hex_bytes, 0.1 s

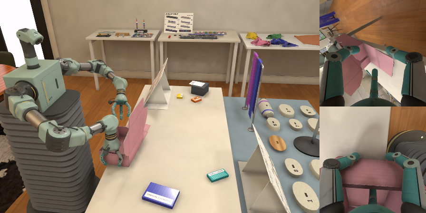R -270 922 1063, -1 100 -6, -77 3 63, 70, tips 0 -43 147, 37 21 146, -37 22 146. L -280 879 1467, 5 65 -76, -14 76 64, 75, tips 0 43 146, 38 -21 146, -46 -19 147. Base. Camera 942, -1 48 87, 100 2 0

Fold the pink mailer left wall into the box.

7FE7F57F480080080067380080080080080080080080080072975887F7A082286081A8008008008008008008107F2809800800800
